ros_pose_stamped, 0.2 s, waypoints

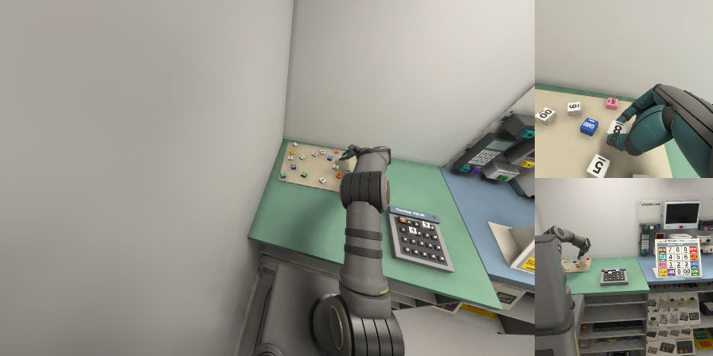R 694 -4 62, 18 55 -82, 95 -31 1, 7, tips 12 24 104, 13 52 105, 5 37 58. Base. Camera 15 179 638, 62 17 -77, 26 -97 0
pose: {position: {x: 0.6943, y: -0.0041, z: 0.0616}, orientation: {x: -0.771, y: -0.561, z: -0.246, w: 0.174}}
gripper: {position: 0.0075}
thumb: {thumb_x: 0.0123, thumb_y: 0.0243, thumb_z: 0.1043}
index: {index_x: 0.0132, index_y: 0.0521, index_z: 0.1054}
middle: {middle_x: 0.0052, middle_y: 0.0367, middle_z: 0.0579}
base: {forward: 0.0000, left: 0.0000, turn_left: 0.000}

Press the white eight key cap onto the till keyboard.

pose: {position: {x: 0.6671, y: -0.0301, z: 0.0832}, orientation: {x: -0.843, y: -0.444, z: -0.270, w: 0.141}}
gripper: {position: 0.0000}
thumb: {thumb_x: 0.0164, thumb_y: 0.0560, thumb_z: 0.0894}
index: {index_x: 0.0188, index_y: 0.0221, index_z: 0.0896}
middle: {middle_x: 0.0052, middle_y: 0.0367, middle_z: 0.0557}
